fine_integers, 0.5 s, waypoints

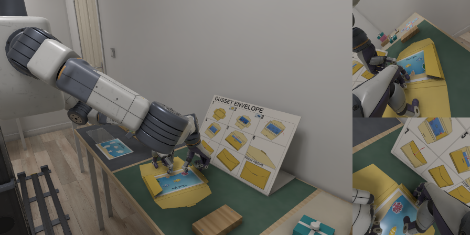R 524 -246 19, -32 0 -95, 95 0 -32, 39, tips 15 11 114, 15 85 115, 6 44 75, -9 40 66, -21 39 60. L 442 -147 6, 1 -4 -100, -21 98 -4, 37, tips 15 -11 113, 15 -83 114, 6 -44 74, -10 -40 66, -21 -39 60. Base. Camera -2 -882 547, 54 77 -34, 81 -58 -2
52404,-24640,1949,-20447,-20447,3459,3855,1532,1091,11362,1461,8534,11476,608,4358,7456,-948,4023,6622,-2094,3898,5986,44163,-14711,632,-3254,31139,-687,3722,1483,-1099,11318,1479,-8286,11401,597,-4357,7420,-956,-3992,6644,-2131,-3884,5970,0,0,0

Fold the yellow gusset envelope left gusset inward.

51613,-24476,2271,-20429,-20438,3450,3667,1523,1044,11362,1550,8115,11371,609,4362,7477,-949,4017,6614,-2108,3897,5937,43919,-14362,-448,-3249,31220,-373,3839,1601,-989,11381,1516,-8342,11564,596,-4355,7409,-965,-4008,6622,-2122,-3928,6044,0,-5,-1
